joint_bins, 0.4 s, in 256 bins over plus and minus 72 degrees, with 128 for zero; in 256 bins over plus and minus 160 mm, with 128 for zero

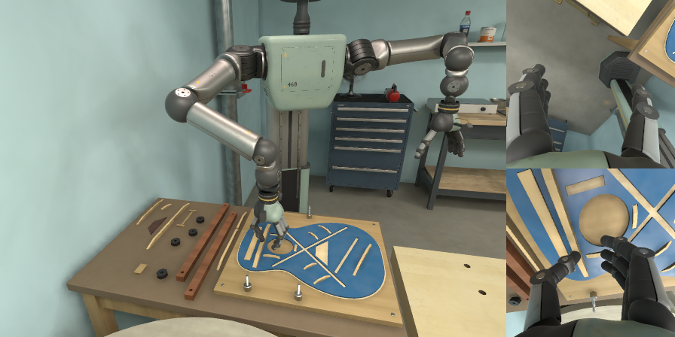R joints 72 43 -103 100 -67 -17 87, 464 -222 71, 0 1 -100, 54 84 1, 31, tips 0 -25 145, 23 24 147, 0 23 147, -23 24 147. L joints 134 81 -137 127 -84 3 -137, 371 414 276, -1 1 -100, 0 -100 -1, 126, tips 0 76 145, 23 -74 147, 0 -74 147, -23 -74 147. Torso joints 928. Base. Camera 1226 -391 670, -90 15 -41, 17 98 -3

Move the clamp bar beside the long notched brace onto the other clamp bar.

128 152 124 137 135 129 103 62 128 128 128 128 128 128 128 128 128 128 128 128 128 128 128 128 128 128 128 255 128 128 128 128 128 128 128 128 128 128 128 128 128 128 128 128
